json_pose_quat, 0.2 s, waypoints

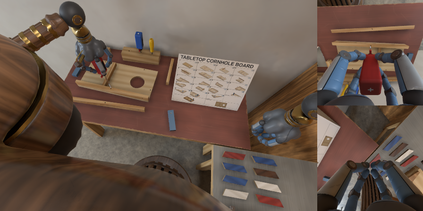R 452 -318 209, 0 0 -100, -99 -17 0, 11, tips 0 -15 179, 16 0 179, 0 16 179, -16 0 179. L 453 520 255, 0 -1 -100, -84 54 -1, 48, tips 0 33 178, 32 0 178, 0 -35 178, -36 0 178. Base. Camera 92 27 877, 41 18 -90, 41 -91 0
{"right": {"position": [0.452, -0.318, 0.209], "rotation": [0.003, 0.765, -0.644, 0.000], "gripper": 0.011, "thumb": [0.000, -0.015, 0.179], "index": [0.016, 0.000, 0.179], "middle": [0.000, 0.016, 0.179], "ring": [-0.016, 0.000, 0.179]}, "left": {"position": [0.453, 0.520, 0.255], "rotation": [0.000, -0.479, 0.878, -0.004], "gripper": 0.048, "thumb": [0.000, 0.033, 0.178], "index": [0.032, 0.000, 0.178], "middle": [0.000, -0.035, 0.178], "ring": [-0.036, 0.000, 0.178]}, "base": [0.000, 0.000, 0.000]}

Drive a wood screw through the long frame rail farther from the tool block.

{"right": {"position": [0.452, -0.317, 0.209], "rotation": [0.002, 0.765, -0.644, 0.000], "gripper": 0.012, "index": [0.015, 0.000, 0.179], "ring": [-0.015, 0.000, 0.179]}, "left": {"position": [0.453, 0.521, 0.253], "rotation": [-0.001, -0.483, 0.876, -0.004], "gripper": 0.033, "thumb": [-0.002, 0.007, 0.164], "index": [-0.003, 0.001, 0.157], "middle": [0.000, 0.001, 0.158], "ring": [0.004, 0.002, 0.154]}}
